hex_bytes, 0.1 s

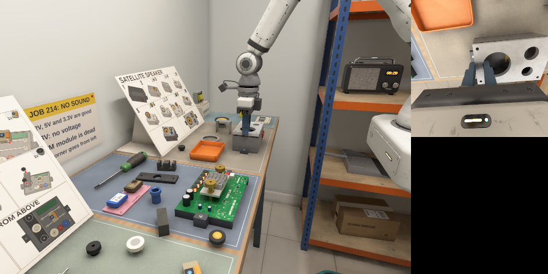R 137 279 794, 0 100 -1, 34 1 94, 16. Base. Camera 357, 0 35 94, 100 1 0

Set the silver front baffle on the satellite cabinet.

8017FD817800800800F0D800800800
